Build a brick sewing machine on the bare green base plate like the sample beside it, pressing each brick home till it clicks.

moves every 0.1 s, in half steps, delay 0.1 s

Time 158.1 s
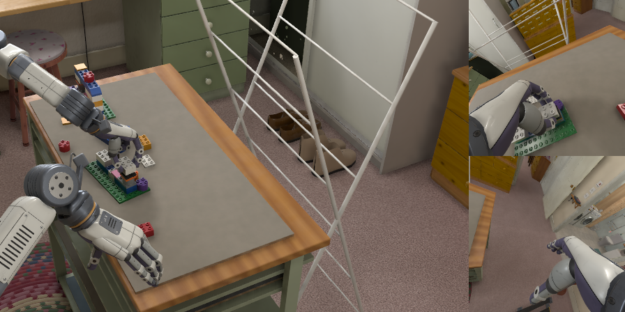C538 R465730467500600500600500492096t515488623i521606624m504606625r487607622l472604602e399713404 L447780603511598484423498436028t515475624i524433625m507431625r490458561l479460555e355722644

hold
hold
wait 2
L500500498496498498500t502485496i498508498m499506498
L500500498493498495500t503471490i497515496m499513496
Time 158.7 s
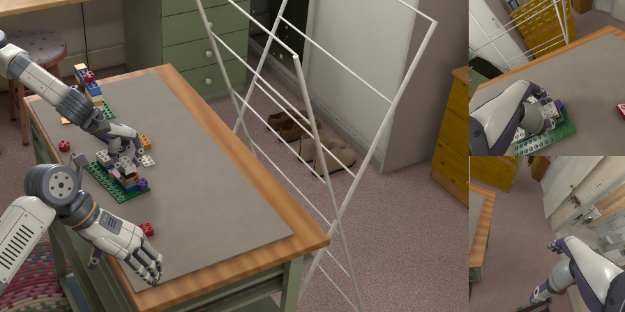C538 R465730467500600500600500492096t515488623i521606624m504606625r487607622l472604602e399713404 L447780603511598484423498436028t515475624i524433625m507431625r490458561l479460555e355722644

L500504498t505458480i497523492m499520491r500500498l500499498
L500508500t505458480m499520491r500500497
L500510500i497524491m499520491l500499498
L500510500r499499498l500499498
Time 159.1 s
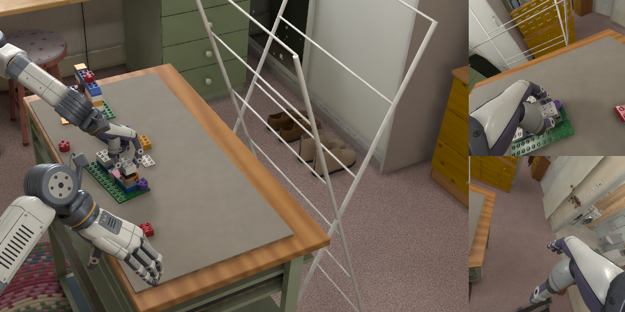C538 R465730467500600500600500492096t515488623i521606624m504606625r487607622l472604602e399713404 L447780603513597481424498435025t515473624i524433625m506432625r490458559l478459554e353722644

L498512502r499499498
L498516504
L498518504
L498520502
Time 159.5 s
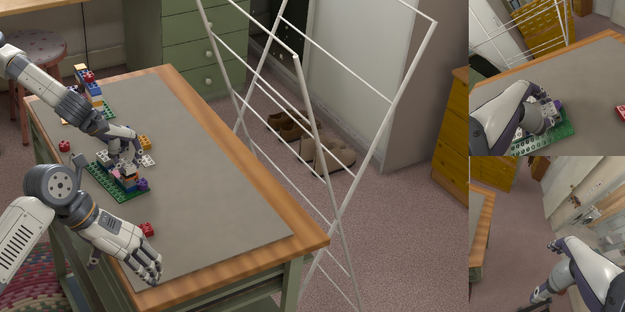C538 R465730467500600500600500492096t515488623i521606624m504606625r487607622l472604602e399713404 L447781603514597481424498435025t515473624i523433625m506433625r490458557l478458552e353722644

hold
hold
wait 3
L500510500t504466486i498520494m500517494r500499499l500500499
L498502500t502473490i498516495m500513495
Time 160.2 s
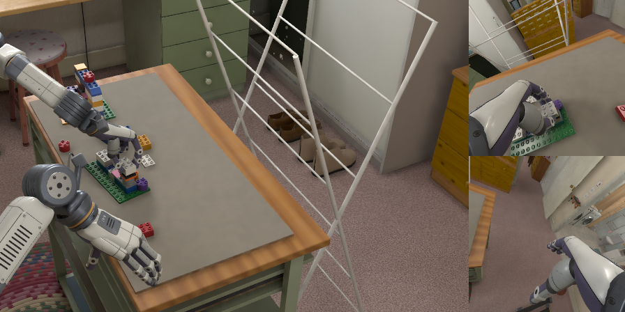C538 R465730467500600500600500492096t515488623i521606624m504606625r487607622l472604602e399713404 L446781603515597481424499435025t515473624i523433625m506433625r490458556l478458552e353722644

L500498500t501481494i499512497m500509497
L500494500t501486497i499510498m499507498
Lt500489497i499508498m499505498
Lt501490498i499507499m500504499
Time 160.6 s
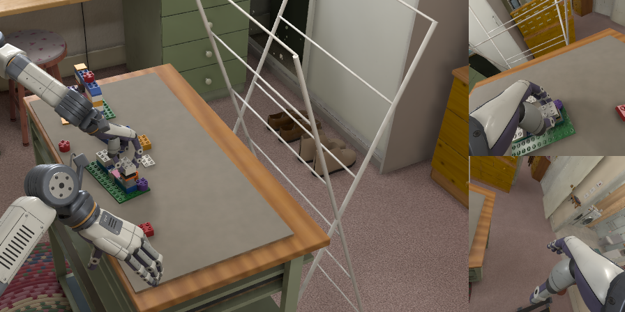C538 R466730467500600500600500492096t515488623i521606624m504606625r487607622l472604602e399713404 L446780603513597481424498435026t515474624i524433626m507432625r490457556l478458551e353722644

Lt501491498i499505499m500503499
Lt501492499
Lt501493499r500500501l501500501
Li500504499m500502500r500501502
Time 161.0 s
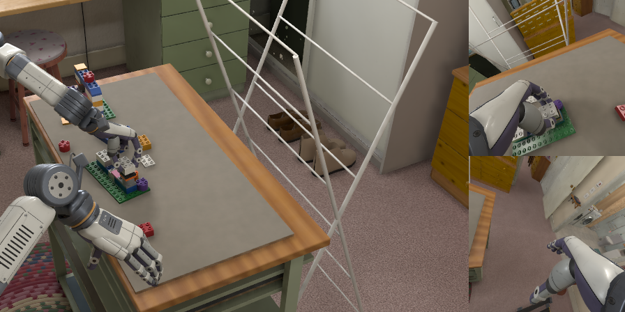C538 R465730467500600500600500492096t515488623i521606624m504606625r487607622l472604602e399713404 L446780603513597481424498435028t515475624i524433626m507432625r490457556l478458551e353722644

Lt501494499l501501502
Lr500501502
Ll501501502
L500500498498498500500
